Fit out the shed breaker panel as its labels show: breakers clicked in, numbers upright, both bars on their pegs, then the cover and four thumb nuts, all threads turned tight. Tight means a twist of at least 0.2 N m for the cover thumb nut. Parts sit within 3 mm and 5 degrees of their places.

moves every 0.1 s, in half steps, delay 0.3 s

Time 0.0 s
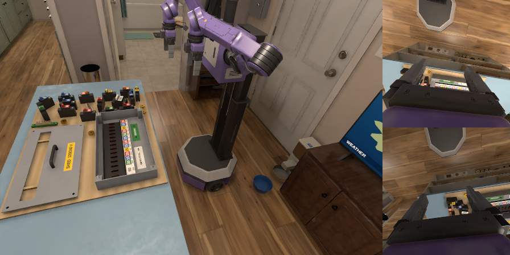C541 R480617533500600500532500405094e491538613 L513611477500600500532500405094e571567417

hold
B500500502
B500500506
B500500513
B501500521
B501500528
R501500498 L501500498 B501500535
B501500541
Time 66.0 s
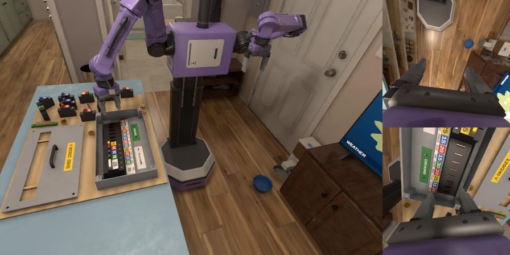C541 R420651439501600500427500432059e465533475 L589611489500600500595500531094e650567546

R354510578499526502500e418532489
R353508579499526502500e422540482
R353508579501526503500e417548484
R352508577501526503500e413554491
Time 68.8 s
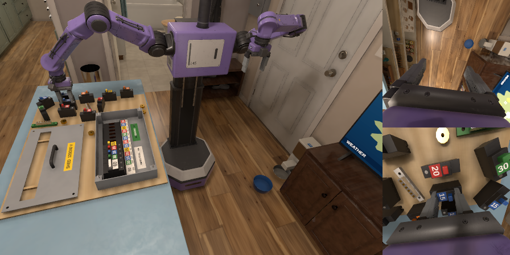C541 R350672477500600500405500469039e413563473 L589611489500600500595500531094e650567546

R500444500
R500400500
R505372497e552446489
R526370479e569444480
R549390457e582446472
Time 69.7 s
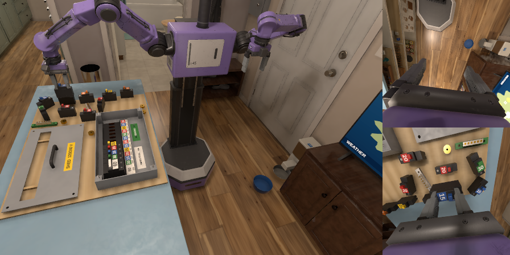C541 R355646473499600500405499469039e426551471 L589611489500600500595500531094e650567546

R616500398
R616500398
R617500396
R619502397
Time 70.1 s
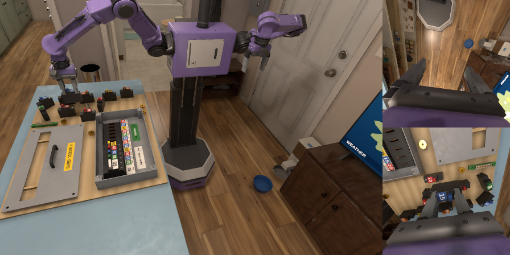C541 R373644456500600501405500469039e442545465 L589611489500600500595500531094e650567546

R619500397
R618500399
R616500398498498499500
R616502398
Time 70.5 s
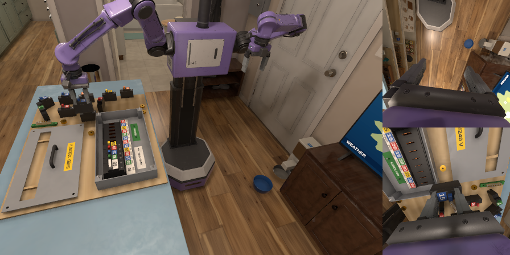C541 R394644438500600501405500469039e459543461 L589611489500600500595500531094e650567546

R614506398
R608512404
R584526426
R557536451
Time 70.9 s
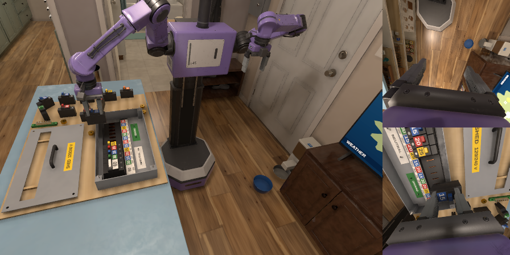C541 R414644420499600500405499468039e472544460 L589611489500600500595500531094e650567546

R526530477
R509516490
hold
hold
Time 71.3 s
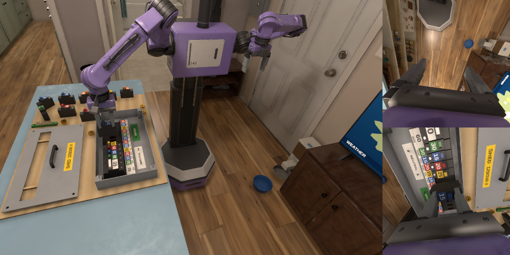C541 R428649408499600500405500468039e480549457 L589611489500600500595500531094e650567546

hold
hold
hold
hold
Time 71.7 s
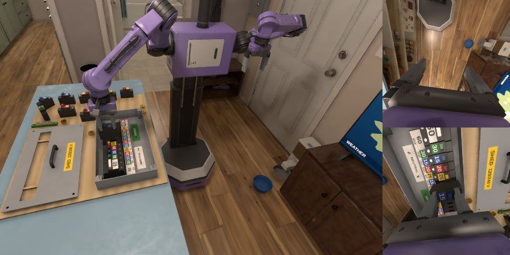C541 R428650407500600500405500468039e480550456 L589611489500600500595500531094e650567546

hold
R501512504e504508495
R502528507500502500500e503514490
R502548507e497522482
R501560503e491526476
R500566500e488530473
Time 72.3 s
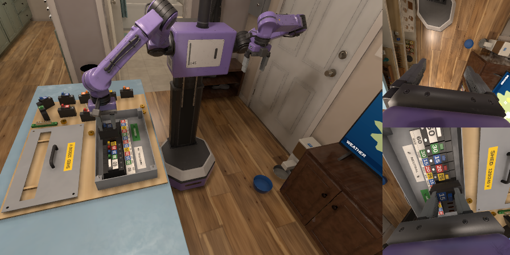C541 R428650407500600500405500468039e480550456 L589611489500600500595500531094e650567546

R499566497e488532473
R501556498e488530477
R501544498e491524482
R502536501
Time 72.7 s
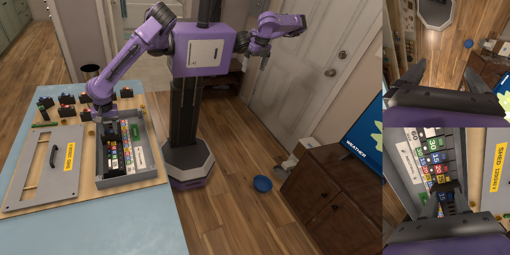C541 R429660408500600500405500469039e479554452 L589611489500600500595500531094e650567546

R500532500
R499530502
R500528500
R498528499
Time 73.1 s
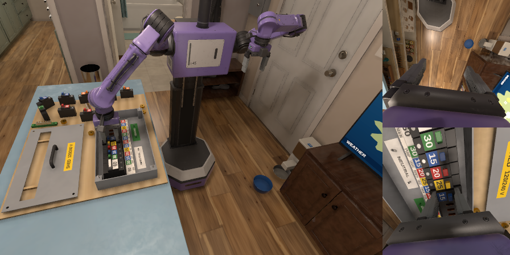C541 R429669408500600500405500469039e477559449 L589611489500600500595500531094e650567546

hold
hold
R498516499
R500506500500500500519
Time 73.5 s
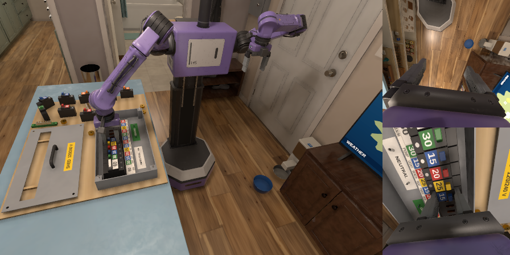C541 R429670408500600500405500469039e476560448 L590611490500600500595500531094e650567546

R500502500
R502500501
R504498501
R504490501
R502468501
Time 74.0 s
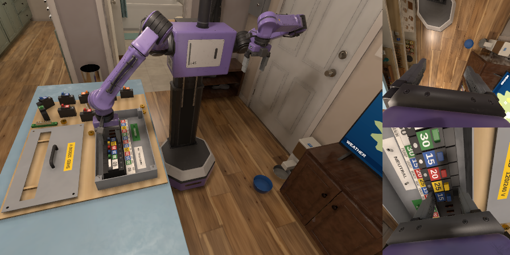C541 R428670408500600500405500469058e476560448 L589611489500600500595500531094e650567546

R494442505
R470424522
R442422545e485456529
R409446568e460466521
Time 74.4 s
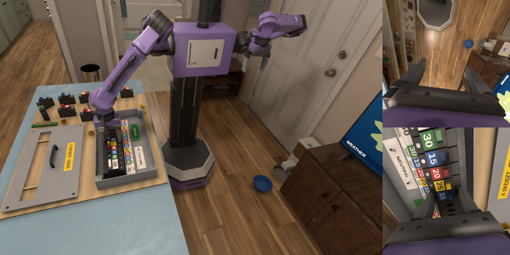C541 R429668408500600500405500469058e477558449 L589611489500600500595500531094e650567546

R391474581e440478510
R378496587e423488505
R377502591e418494506
R377502591
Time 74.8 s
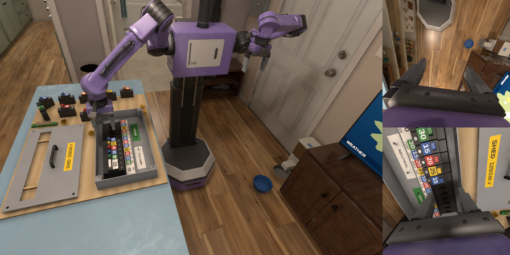C541 R421656414500600500405500468058e475551454 L589611489500600500595500531094e650567546

R379500592
R379498592
R379500592
R377500591
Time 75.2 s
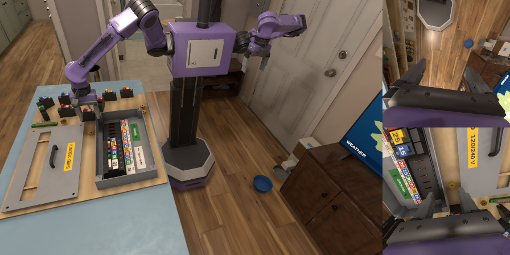C541 R399655429500600500405500469058e460549455 L589611489500600500595500531094e650568546

R377502591
R379504590e409530524
R387510586502502501500
R412522567
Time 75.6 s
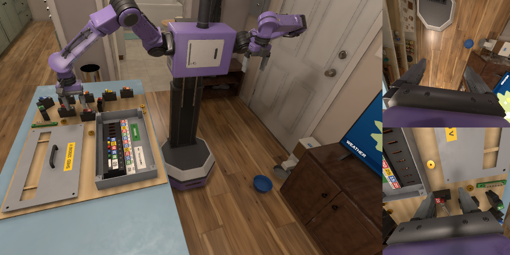C541 R378655445501600500405500468058e444550459 L589611489500600500595500531094e650568546

R441534542
R471530520499500502500
hold
hold
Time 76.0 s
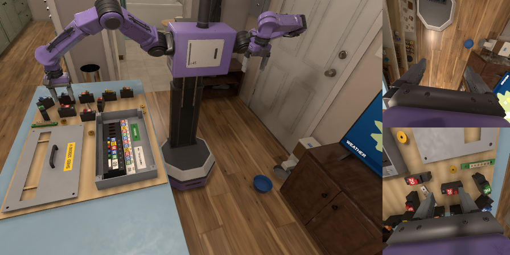C541 R358657460501600500405501469058e428556463 L589611489500600500595500531094e650567546

hold
hold
hold
hold
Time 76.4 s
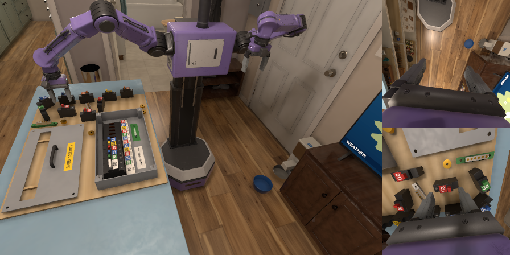C541 R354661463500600500405500469058e424559465 L589611489500600500595500531094e650567546

R499528502
R501554504
R500570506
R499560502
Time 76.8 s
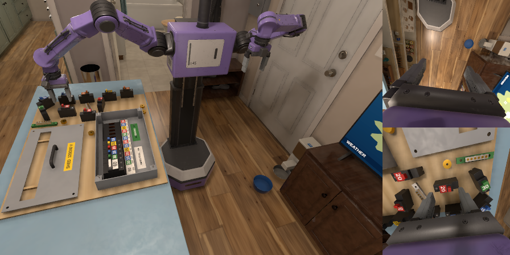C541 R354661463500600500405500469058e424559464 L589611489500600500595500531094e650567546

R500538500
R500516500
hold
R502502501500500500460
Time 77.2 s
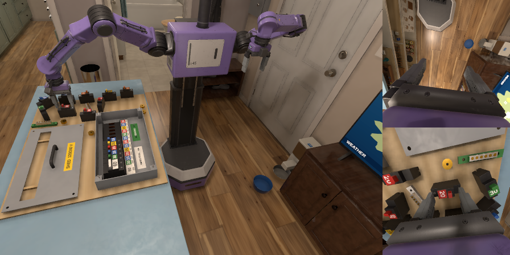C541 R354670464500600500405500469058e420564464 L589611489500600500595500531094e650567546

R500502500500500500460
R500502500500500500460
R500502500500500500490
R500498500500500500490
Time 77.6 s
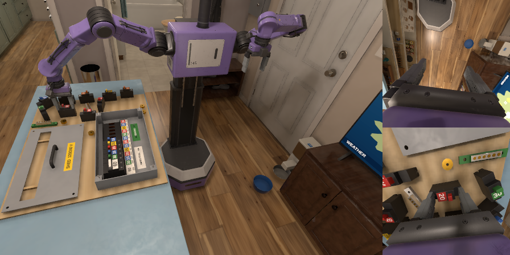C541 R354672464500600500405500469044e419565464 L589611489500600500595500531094e650567546

R500472500500500500490
R500436500
R501388498
R508362496
R538368474
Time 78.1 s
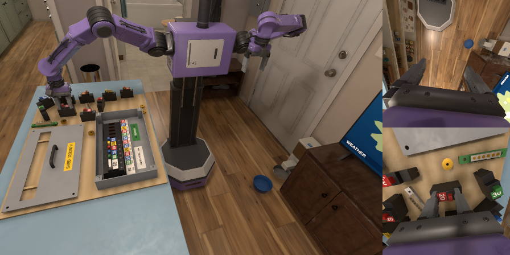C541 R354670464500600500405500469039e420564464 L589611489500600500595500531094e650567546

R575400450
R608444425e607454473
R626476412e613468469
R637494405501498498500e614480471
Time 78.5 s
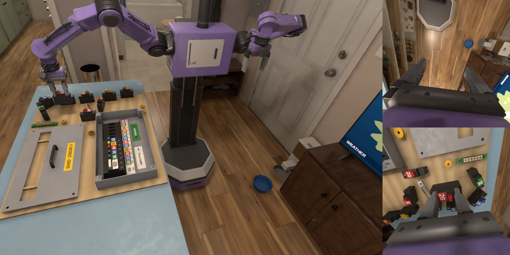C541 R357649462500600500405499469039e428554465 L589611489500600500595500531094e650567546

R640500404
R639500406
R638500407
R639500406
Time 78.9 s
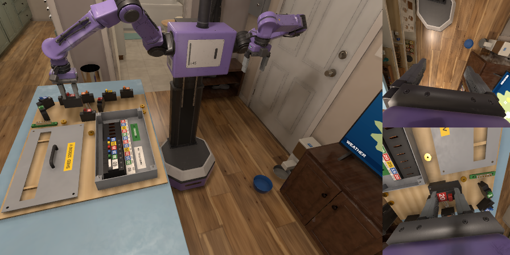C541 R379644446499600500405499469039e448547460 L589611489500600500595500531094e650567546

R639500406
R637504405e593512498
R631510411
R605526428
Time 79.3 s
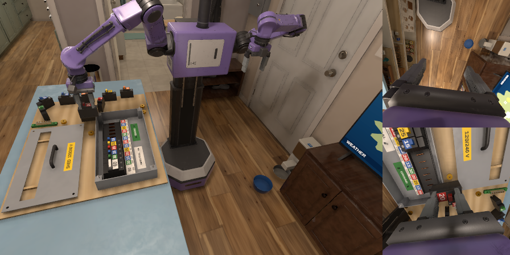C541 R402644430499600500405500469039e466545459 L589611489500600500595500531094e650567546

R572538451
R537534476
hold
hold
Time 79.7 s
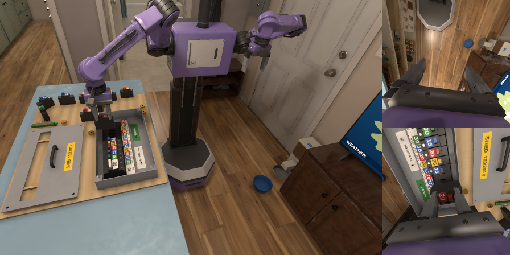C541 R423646416499600501405500468039e481548459 L589611489500600500595500531094e650567546

hold
R502498501
hold
hold
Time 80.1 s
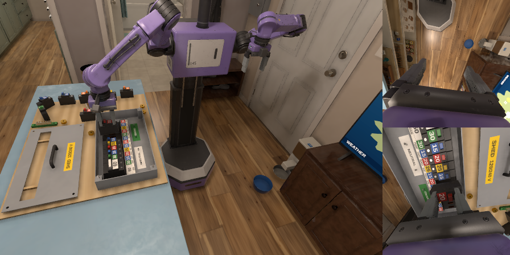C541 R426650414500600500405500469039e482549457 L589611489500600500595500531094e650567546

hold
hold
hold
R499512502
R499528502
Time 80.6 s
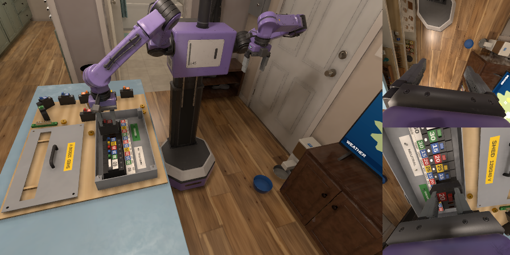C541 R426650414500600500405500469039e482549457 L589611489500600500595500531094e650567546

R499550502
R500562500
R501568498e490532472
R501566498e490534472
R501556498e491530476
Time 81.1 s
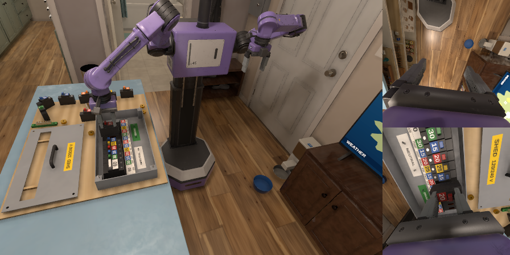C541 R426654414500600500405500469039e481551456 L589611489500600500595500531094e650567546

R500546500e490522484
R500536500e492518487
R499530502
R500530500
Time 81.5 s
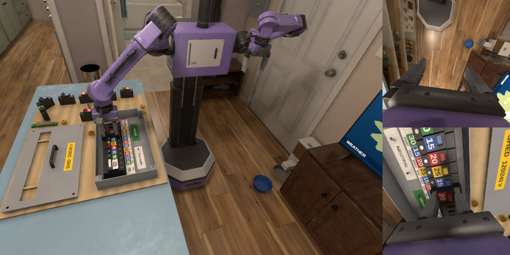C541 R426665414500600500405500468039e479557451 L589611489500600500595500531094e650567546

R498528499
R498530499
R498530499500500500500
hold
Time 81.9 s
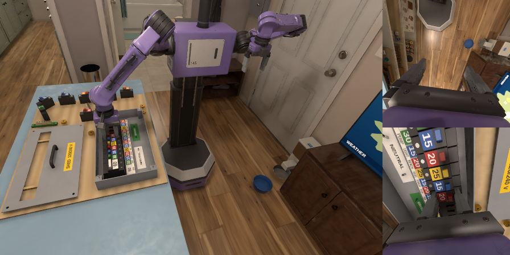C541 R427670414500600500405500468040e478559449 L589611490500600500595500531094e650567546

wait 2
R498516499
R498506499500500500519
R498502499
R500500500
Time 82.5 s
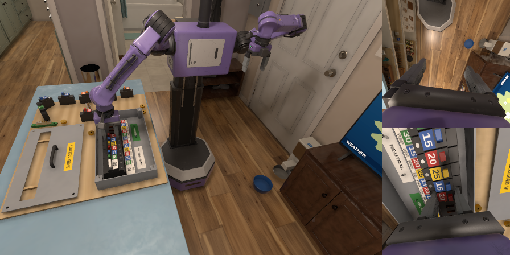C541 R427670414500600500405500468040e477560448 L590611490500600500595500531094e650567546

R504498501
R504490501
R500466500
R493440502
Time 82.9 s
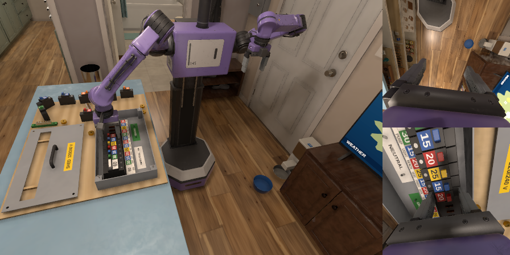C541 R426670414500600500405500468059e478559449 L589611489500600500595500531094e650567546

R464424520500492500500e498462527
R432424542500484500500e476462524
R397448562500476500500
R377476572500474500500
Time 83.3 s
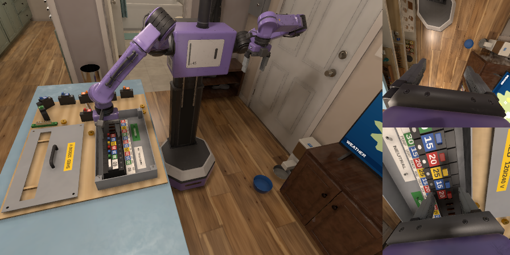C541 R426665414500600500405500468059e479556451 L589611489500600500595500531094e650567546

R366496579500472500500
R363502581502470501500
R365502581502470501500
R365500581502470501500e396512511
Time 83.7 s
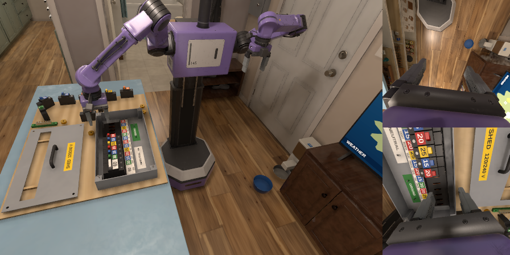C541 R411655423500600499410500457059e471550454 L589611489500600500595500531094e650567546

R365500581499470502500e396518517
R363500581499470502500
R363500581499470502500
R363500581501470503500
